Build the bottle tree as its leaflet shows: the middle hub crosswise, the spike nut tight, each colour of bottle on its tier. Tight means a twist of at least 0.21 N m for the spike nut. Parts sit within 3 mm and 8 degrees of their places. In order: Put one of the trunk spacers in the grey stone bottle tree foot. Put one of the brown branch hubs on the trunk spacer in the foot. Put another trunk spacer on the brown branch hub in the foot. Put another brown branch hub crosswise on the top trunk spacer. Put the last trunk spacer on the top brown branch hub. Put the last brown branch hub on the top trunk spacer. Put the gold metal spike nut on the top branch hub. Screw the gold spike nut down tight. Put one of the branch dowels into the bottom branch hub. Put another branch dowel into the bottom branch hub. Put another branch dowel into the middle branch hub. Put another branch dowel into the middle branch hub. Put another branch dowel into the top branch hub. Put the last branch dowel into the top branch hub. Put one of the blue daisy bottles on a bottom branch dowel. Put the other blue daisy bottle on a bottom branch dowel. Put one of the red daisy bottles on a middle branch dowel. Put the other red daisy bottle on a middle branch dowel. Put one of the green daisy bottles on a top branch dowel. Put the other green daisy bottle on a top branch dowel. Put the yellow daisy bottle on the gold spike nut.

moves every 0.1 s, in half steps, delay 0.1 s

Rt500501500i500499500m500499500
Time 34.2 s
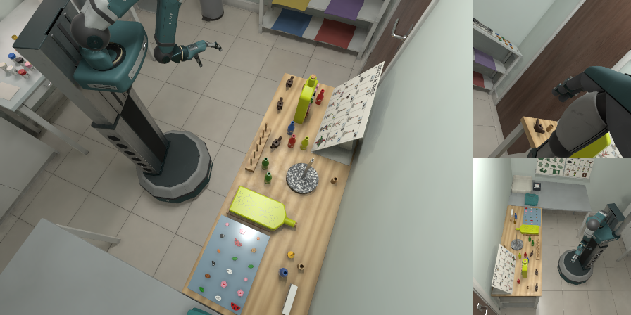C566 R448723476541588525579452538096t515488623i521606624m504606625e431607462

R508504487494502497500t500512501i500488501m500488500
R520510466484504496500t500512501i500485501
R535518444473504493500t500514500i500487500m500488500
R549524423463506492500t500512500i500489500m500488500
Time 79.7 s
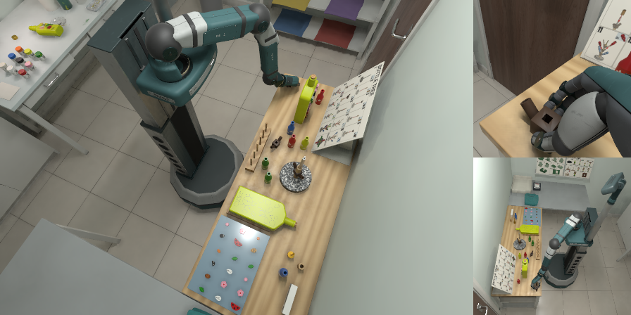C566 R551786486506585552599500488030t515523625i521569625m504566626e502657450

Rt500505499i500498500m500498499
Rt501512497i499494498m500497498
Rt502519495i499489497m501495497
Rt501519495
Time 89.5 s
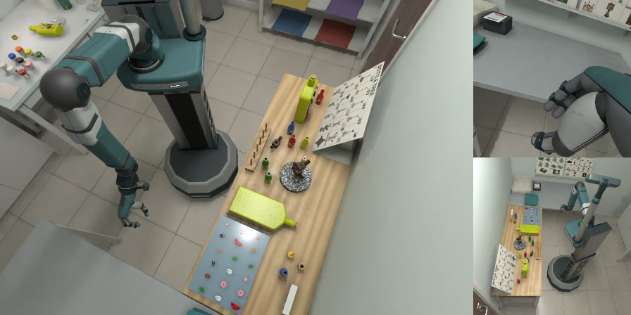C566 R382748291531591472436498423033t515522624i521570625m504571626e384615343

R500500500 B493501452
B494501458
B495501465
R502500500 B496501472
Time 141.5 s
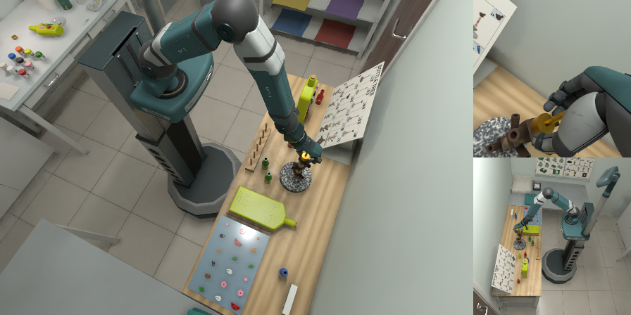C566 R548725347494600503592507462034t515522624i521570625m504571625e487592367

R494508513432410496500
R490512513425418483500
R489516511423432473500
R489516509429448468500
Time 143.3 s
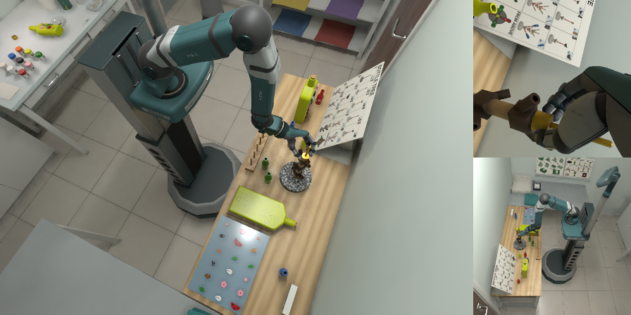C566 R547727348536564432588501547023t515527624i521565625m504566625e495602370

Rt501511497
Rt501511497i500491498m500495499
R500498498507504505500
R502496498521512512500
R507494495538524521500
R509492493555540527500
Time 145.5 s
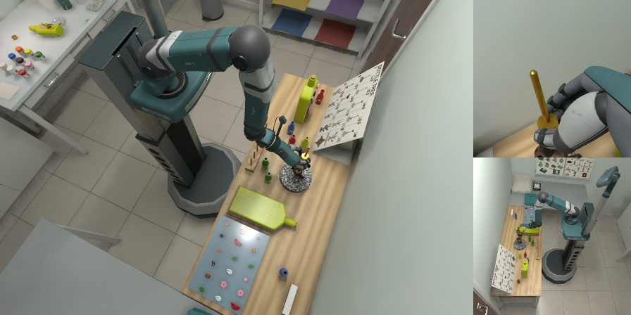C566 R547726346572564526533502406021t514528624i521563625m504564625e494607360

R506490501490482533500t500500499i500499500m500499500
R508486501480468552500t500498500i500502500m500502500
R512486501472450563500t500496500i500504500m500504500
R514490504462432566500t500495500i500508500m500506500
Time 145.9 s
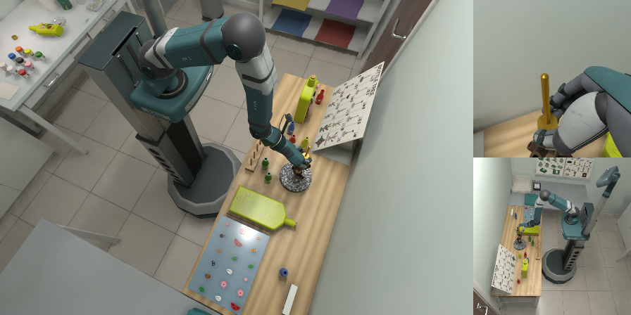C566 R548726346553580528544503410024t514526624i521564626m504565626e490598363

R513494506457416559500i500506500
R511496509452408547500t501499500
R507498511448404534500t501501500
R500500514443402522500
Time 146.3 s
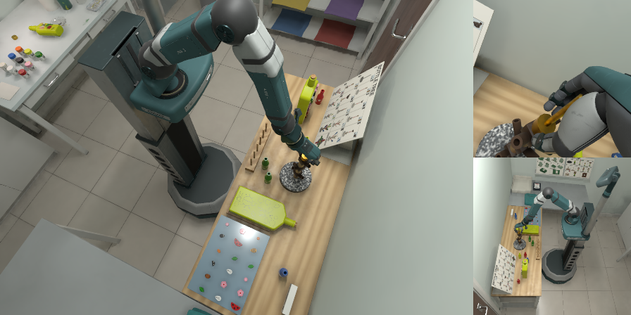C566 R548725347501599513584507447035t514521624i521571626m504571626e487592366

R496502516439404509500
R492508513432410496500
R490514513425418483500
R489516511425432471500
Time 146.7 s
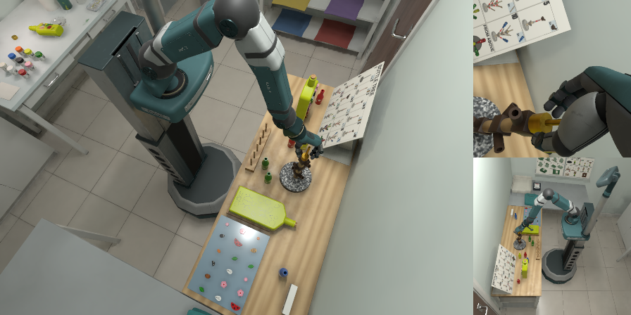C566 R548726347500594465599505512034t515522624i521571626m504571626e488592370

R489516509431450468500
R493510505456472477500
hold
R498500498
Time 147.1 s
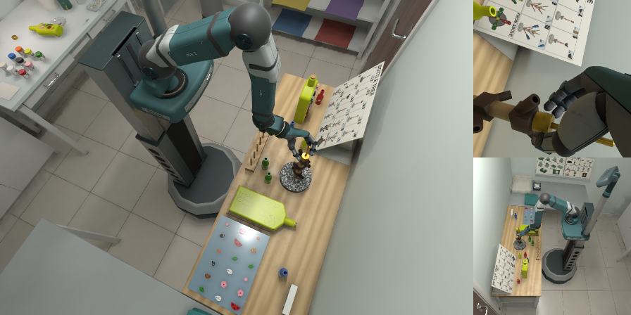C566 R547727348535566433588501547034t515522624i521571626m504571626e495602370

hold
R500500500500500500500
hold
Rt500505500i500494500m500494500
hold
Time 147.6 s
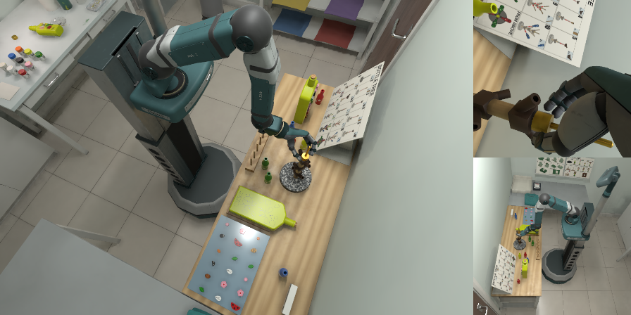C566 R547727348536564432588501547034t515522624i521571626m504571626e495602370

Ri500494499m500494499
Rt500504500i500494499m500494499
Rt500499500i500497500m500499500
Rt500504499m500499499
Rt501509498i499495499m500497499
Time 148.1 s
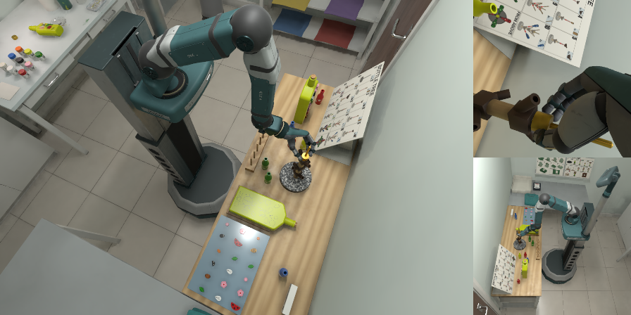C566 R547727348536564432588501547023t515527624i521564626m504565625e495602370

Rt501513496i499493497m500495498
Rt501512497
Rt501512497i500492497m500494498
R500498498507504505500i500492498
R502496496521512512500
R505494495538524521500
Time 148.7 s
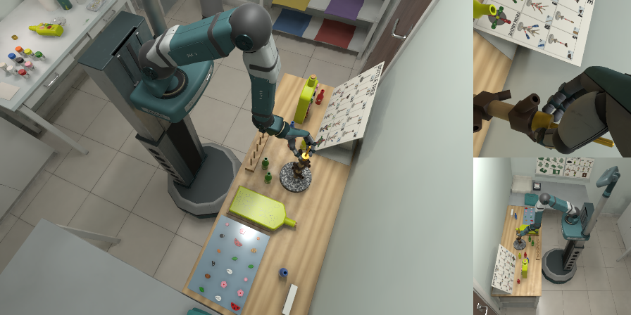C566 R547727348532568434589501545021t515528624i521563625m504564625e495601370

R507492491555542527500
R509492489568560524500
R509492489572576519500
R508494487570588508500
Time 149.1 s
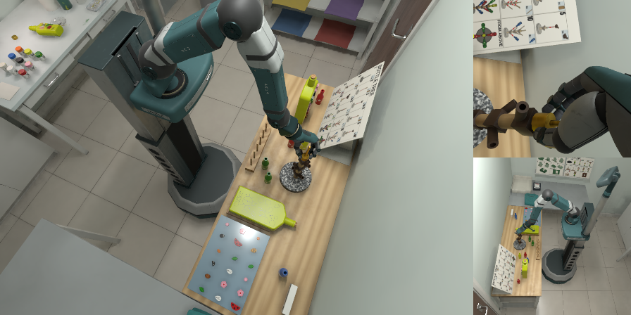C566 R548727348501593464599504513020t516529624i521563625m504564625e490594370

R504494486565594496500
R497496488558598483500
R493496487554598470500t499512497
R489498491549592457500
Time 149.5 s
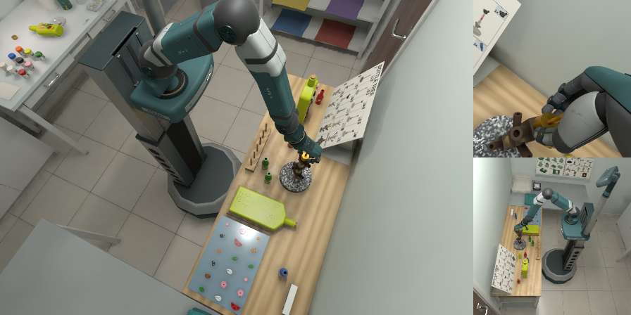C566 R548727347499599513585507448020t516529624i521562625m504564625e488593367

R485502492545586443500
R483504494540574430500
R482506498533558423500
R486506500523538438500
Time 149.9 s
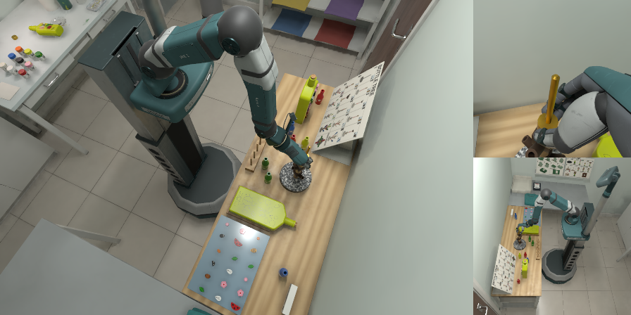C566 R548727346554580528543503410021t514528624i521562625m504564625e489597363

R490502501512518469500
hold
R496498500500500498500
hold
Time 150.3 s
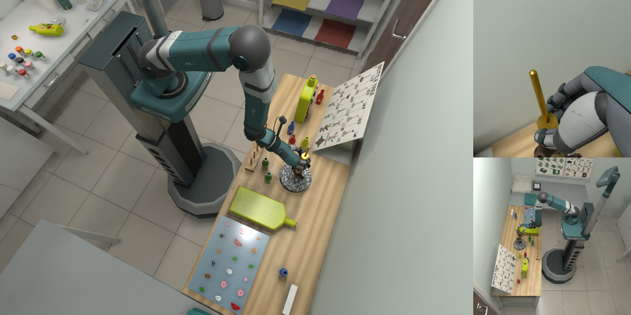C566 R547727346572564526533502406021t514528624i521563625m504564625e494607360

R500498500498498504500t502509498i499495499m501497500
R502494502494492517500t501503500i500499500m500499500
R504490500488482533500t500499500i500501500m500501500
R508486501480466552500t499497500i500503500m500503500
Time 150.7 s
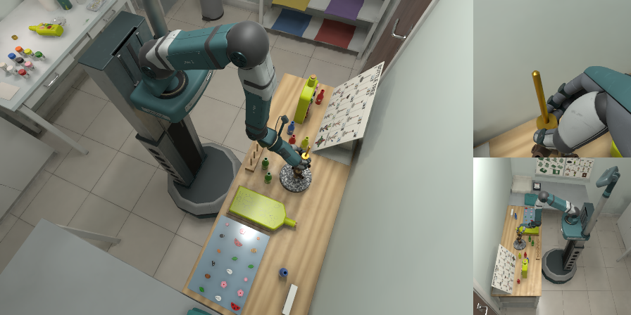C566 R547727346565571527536502407023t514527625i521564626m504565626e493605361

R512486503472450563500t500495499i500506499m500506499
R513488506462430564500i500506500m500505500
R513494508455416559500t501498500
R511498509452408547500t501500500
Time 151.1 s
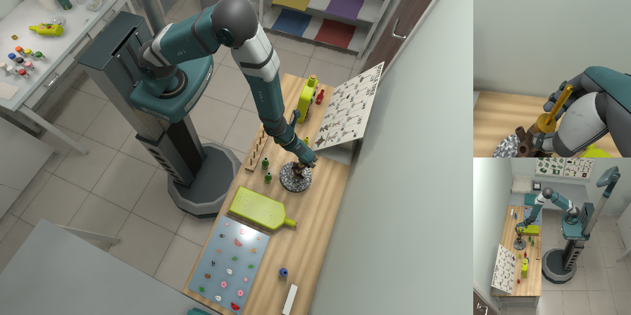C566 R548725346517596523570505429033t514522624i521570625m504570625e487593365

R507498511448404534500m500501500
R501500512443402520500t501501500
R496504516437404507500
R492510515430410494500
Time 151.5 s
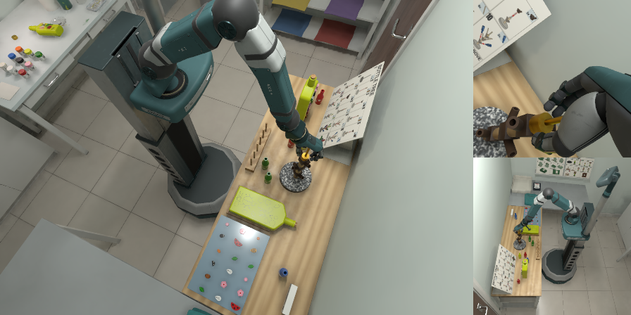C566 R548725347492598483599506489034t515522624i521571625m504571625e487592368

R490514513425420483500
R489516509425434471500
R489514509433452468500
R491508505460474479500
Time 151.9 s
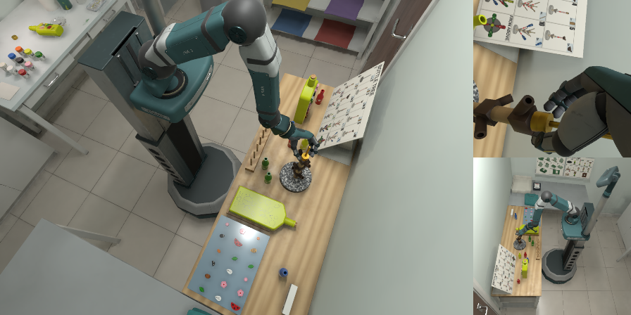C566 R547727348526574438591502541033t515523624i521571625m504571625e492597371

R496504500485492492500
hold
hold
R500500500
Rt500501500i500498500m500499500
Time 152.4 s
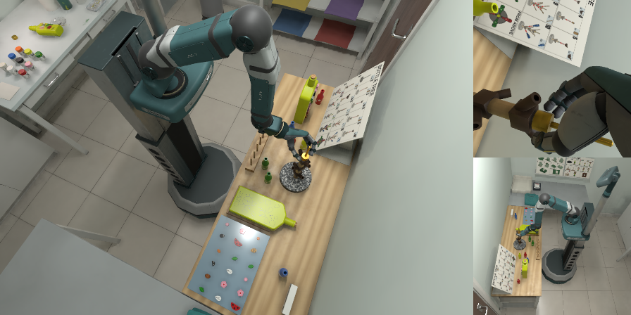C566 R547727348535564432588501547033t515523624i521571625m504571625e495602370

Rt500504500i500495500m500495500
Rt500504500i500495500
Rt500504500i500494500m500495500
Rt500504500i500499500m500495500
Rt500504500m501500500
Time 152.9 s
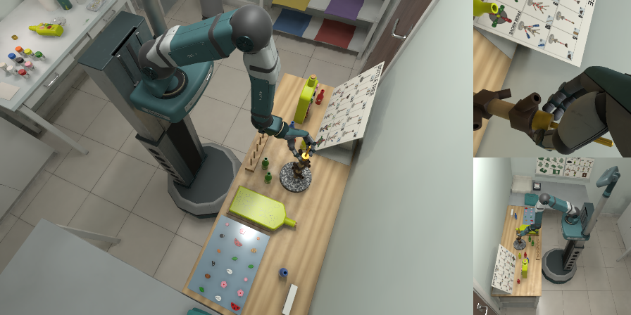C566 R547727348535565432588501547025t515527624i521566626m504567625e495602370

Rt500502499i500496499m500499499
Rt500506498i499492498m500497498
Rt501510497i499489497m500494498
Rt501511497
hold
R500498498507504505500
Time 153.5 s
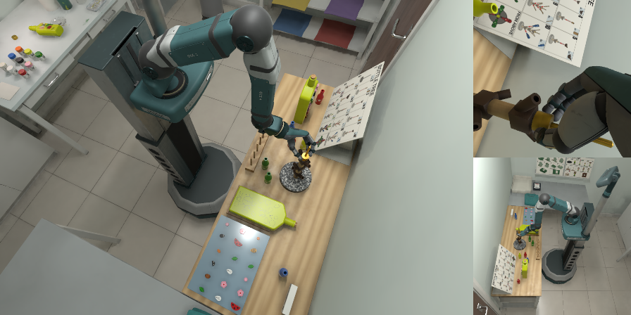C566 R547728348535565432588501547021t516529624i521564625m504565625e495602370

R504496496523512513500
R507494495540526521500
R509492491557544527500
R511490489568562524500
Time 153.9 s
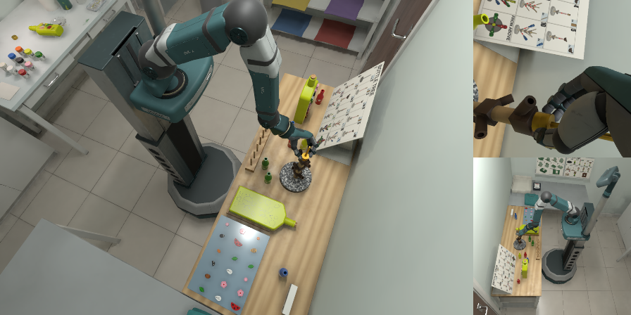C566 R547727348519581444594502535021t515528624i521564625m504565625e492597371

R509492489573578517500
R508492487570588506500
R504494486563594495500
R497496488557596480500
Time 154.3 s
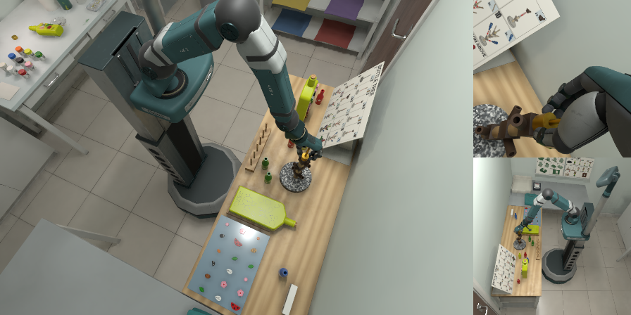C566 R548727347491599491597507479020t516528624i521562625m504564625e488593369

R493496487552598470500
R489498491550592455500
R485502492545586441500
R483504494540572430500t500512497i500494498m500497499
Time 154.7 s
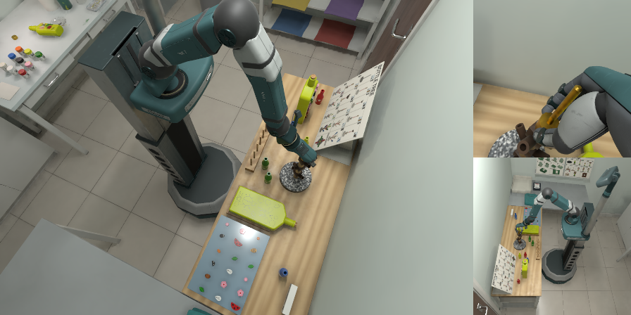C566 R548727347525593526563505423020t516528624i521562625m504564625e488594365

R482506498533558425500
R486504498523536440500
hold
R496500500503504492500
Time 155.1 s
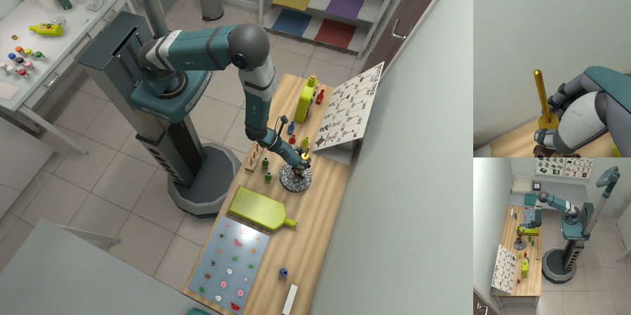C566 R547727346571565527533502406021t514528624i522562625m504565625e494605361

hold
hold
R500494500494492515500t502507498i500497499m500498499
R504490500488482533500t500501500i500499500m500499500
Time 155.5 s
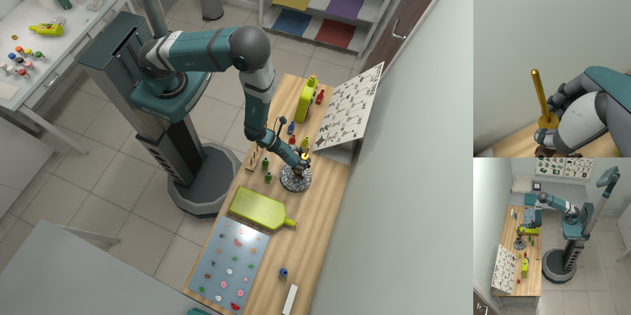C566 R547727346571565526533502406021t514528624i522562625m504565625e494607360

R508486503480468552500t500498500i500502500m500502500
R512486501472450565500t500497500i500504500m500504500
R514488504462432566500t500496500i500504500m500505500
R513492508457416559500t500497500m500503500
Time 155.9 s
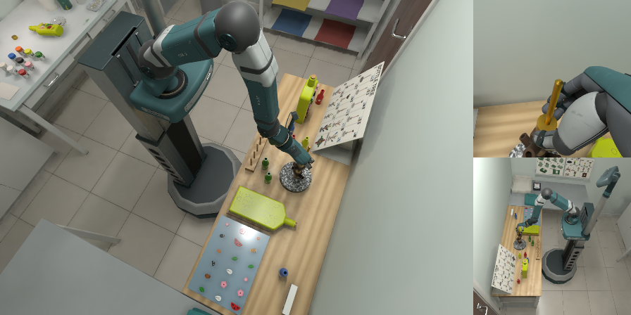C566 R548726346532590528557505418027t514525624i522566625m504568625e488595364

R511496509452408547500t500499500i500503500
R507498511448404534500i500503500m500501500
R501500512443402522500t501500500
R498504516439404509500i499502500
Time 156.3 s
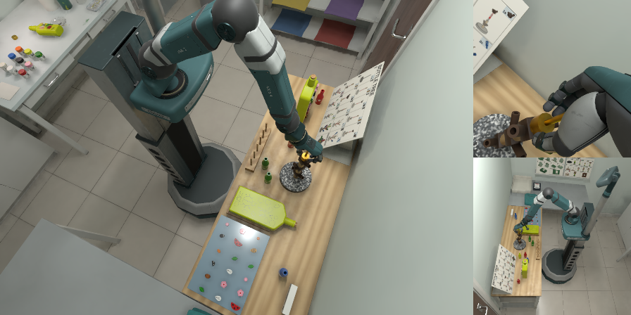C566 R548725347492600497595507470032t514523624i522570625m504570625e487592367

R494508515432410494500
R490512513425418483500
R487516509425432473500
R489516509429450468500
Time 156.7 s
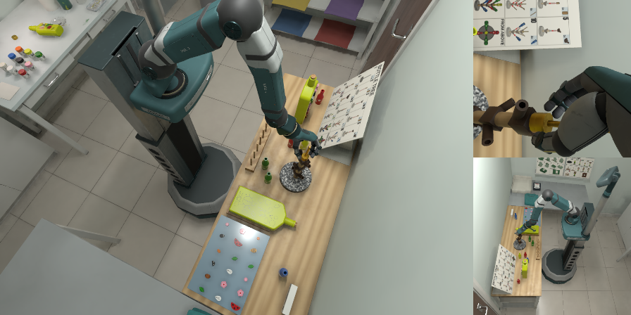C566 R547726348515584447595503531033t515523624i521571625m504571625e490594370

R493510505456472477500
R496504502
R498500500496498498500
hold
